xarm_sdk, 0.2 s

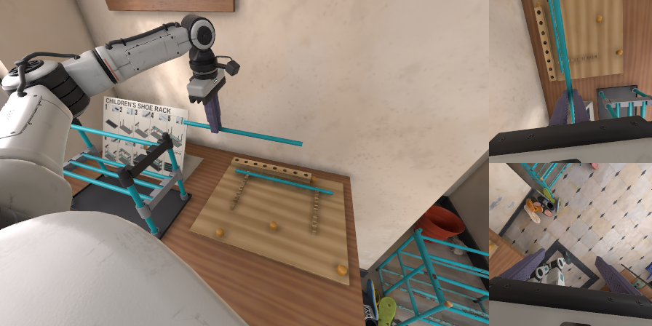R 300 -420 266, 0 0 -100, -57 -82 0, 128. L 496 477 266, 13 5 -99, -93 -35 -14, 13. Base. Head 40 40. Camera 135 55 572, 59 49 -64, 64 -77 0
right.set_servo_cartesian([300.4, -419.8, 266.0, -179.8, 0.0, -34.8])
right.set_gripper_position(850)
left.set_servo_cartesian([495.5, 476.8, 265.5, -171.9, -0.1, -69.4])
left.set_gripper_position(86)
base.move(0.0, 0.0, 0.0)
head.move(40.0, 39.9)

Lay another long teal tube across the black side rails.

right.set_servo_cartesian([300.3, -419.9, 266.1, -179.8, 0.0, -34.8])
left.set_servo_cartesian([463.3, 517.7, 279.5, -170.4, -0.1, -68.9])
left.set_gripper_position(0)
head.move(39.9, 39.9)
